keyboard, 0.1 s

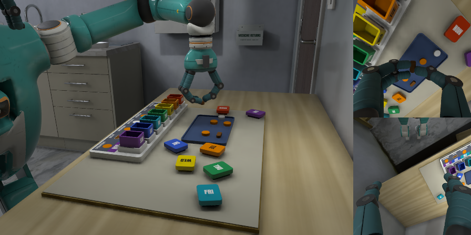R -320 3 468, 0 100 0, 68 0 73, 126, tips 0 -75 146, 12 74 147, -12 74 147. L 62 233 788, 1 100 -1, 96 0 29, 6, tips 0 13 129, 12 -10 131, -12 -10 131. Base. Camera 310, -1 33 94, 100 3 0

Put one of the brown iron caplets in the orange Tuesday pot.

L> a18 w16 e6 x6
